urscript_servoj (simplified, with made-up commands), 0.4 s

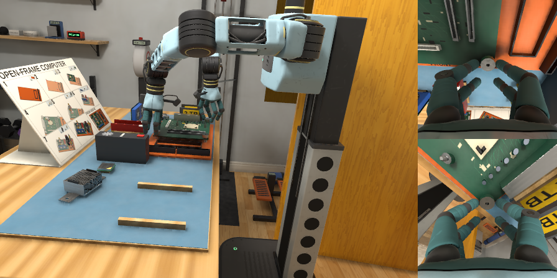R joints 95 47 -120 133 -103 72 -51, 302 -156 53, -6 -6 -100, 74 -67 0, 27, tips 18 -21 131, 19 22 131, -19 22 131, -19 -21 131. L joints 93 18 -114 84 90 -66 -21, 509 54 54, 9 0 -100, -4 100 0, 26, tips 19 21 130, 19 -21 131, -19 -19 130, -19 19 130. Torso joints 749. Base. Camera 289 1030 396, 1 -94 -35, -100 -4 6
right: servoj([1.6639, 0.8242, -2.0954, 2.3224, -1.7894, 1.2644, -0.8868])
right: rq_move(193)
right: set_thumb([0.018, -0.021, 0.131])
right: set_index([0.019, 0.022, 0.131])
right: set_middle([-0.019, 0.022, 0.131])
right: set_ring([-0.019, -0.021, 0.131])
left: servoj([1.6167, 0.3121, -1.9844, 1.4611, 1.5753, -1.1444, -0.3726])
left: rq_move(196)
left: set_thumb([0.019, 0.021, 0.130])
left: set_index([0.019, -0.021, 0.131])
left: set_middle([-0.019, -0.019, 0.130])
left: set_ring([-0.019, 0.019, 0.130])
set_torso([0.749])
set_base([0.000, 0.000, 0.0000])

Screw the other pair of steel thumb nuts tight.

right: servoj([1.6662, 0.8252, -2.0947, 2.3194, -1.7855, 1.2648, -0.9076])
right: rq_move(212)
right: set_thumb([0.018, -0.017, 0.131])
right: set_index([0.019, 0.018, 0.131])
right: set_middle([-0.019, 0.017, 0.131])
right: set_ring([-0.019, -0.016, 0.131])
left: servoj([1.6184, 0.3152, -1.9868, 1.4659, 1.5673, -1.1415, -0.3489])
left: rq_move(211)
left: set_thumb([0.019, 0.018, 0.131])
left: set_index([0.019, -0.017, 0.132])
left: set_middle([-0.019, -0.016, 0.131])
left: set_ring([-0.019, 0.016, 0.131])
set_base([0.000, 0.000, -0.0004])
